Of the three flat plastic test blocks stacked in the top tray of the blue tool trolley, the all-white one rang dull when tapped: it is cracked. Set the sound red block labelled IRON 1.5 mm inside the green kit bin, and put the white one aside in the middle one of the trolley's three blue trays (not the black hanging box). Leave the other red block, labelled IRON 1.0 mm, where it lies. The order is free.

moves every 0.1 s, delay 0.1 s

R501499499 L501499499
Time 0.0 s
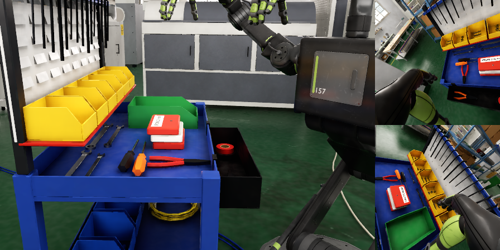C517 R497496550500600500420500440096t515488623i521606624m504606625r487607622l472604602e556494608 L551499465500600501580500560096t515512623i521394624m504394625r487393622l472396602e616472421

R505500501
R511502503499501501500
R521506506497503503500
R530511509495504505500
R529513506495504504500
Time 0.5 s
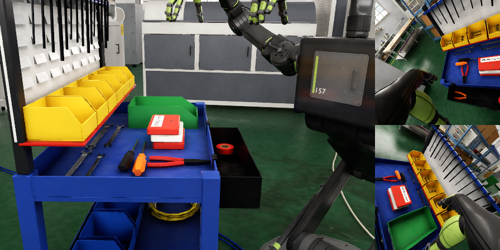C517 R505499553496600496418494443096t515488623i521606624m504606625r487607622l472604602e557505614 L551499465500600501580500560096t515512623i521394624m504394625r487393622l472396602e616472421

R520512499495503503500e484539503
R514512495496502502500e479535497 L500500498
R511512493497502501500e485527497
R512511493497501502500e499517502
R511513492497501501500
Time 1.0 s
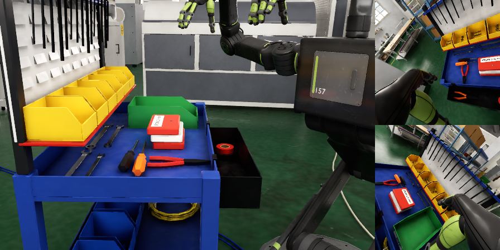C517 R513506551491599488416486447096t515488623i521606624m504606625r487607622l472604602e551521615 L551500465500600501580500560096t515512623i521394624m504394625r487393622l472396602e616472420

R505521483495501499500
R496531471494500496500
R488535464493499494500
R483534462494498492500
R480533462495499492500
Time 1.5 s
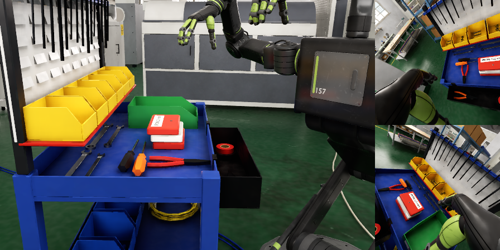C517 R510522537499597478415487449096t515488623i521606624m504606625r487607622l472604602e555523617 L551499465500600500580500560096t515512623i521394624m504394625r487393622l472396602e616472421

R479532462497500492500
R478530461498502493500
R477530461498503493500
R477529461500506495500
R478528461502508497500
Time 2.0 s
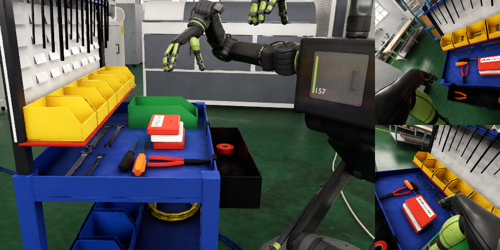C517 R498539517511596474412497453096t515488623i521606624m504606625r487607622l472604602e537528605 L551499465500600500580500560096t515512623i521394624m504394625r487393622l472396602e616472421

R480527461505512499500e461519459
R481525463507515501500
R484520467509516503500
R487518472510516503500
R490516476510515503500
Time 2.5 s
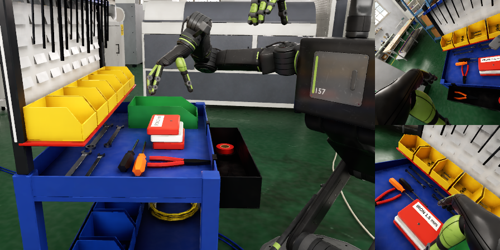C517 R488553500506599486403502476096t515488623i521606624m504606625r487607622l472604602e519537581 L551500464500600500580500560096t515512623i521394624m504394625r487393622l472396602e616472421

R492515481510515503500
R495514485508514503500
R497513488507511503500
R499512493505508502500
R500510497503506501500
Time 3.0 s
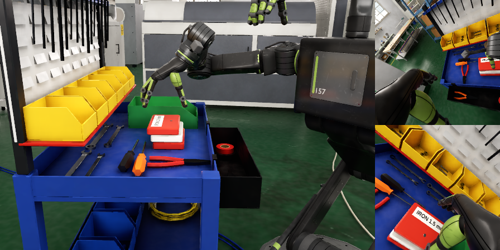C517 R485561493500600499400500498096t515488623i521606624m504606625r487607622l472604602e513540565 L551500464500600501580500560096t515512623i521394624m504394625r487393622l472396602e616472421

R500506499
hold
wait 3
R502498500
R503497499
hold
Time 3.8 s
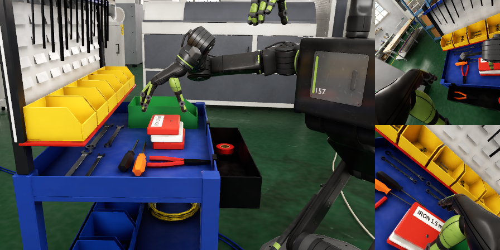C517 R485563493500600500400500501096t515488623i521606624m504606625r487607622l472604602e513541564 L551500464500600500580500560096t515512623i521394624m504394625r487393622l472396602e616472421

hold
hold
R501506502
R502513504
R502519505
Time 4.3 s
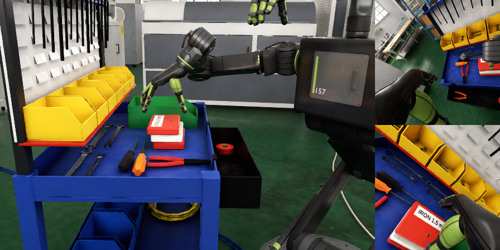C517 R485566493500600500400500501096t515488623i521606624m504606625r487607622l472604602e514542565 L551500464500600501580500560096t515512623i521394624m504394625r487393622l472396602e616472421

R501520503
R501518501
R501513500
R501507500
hold
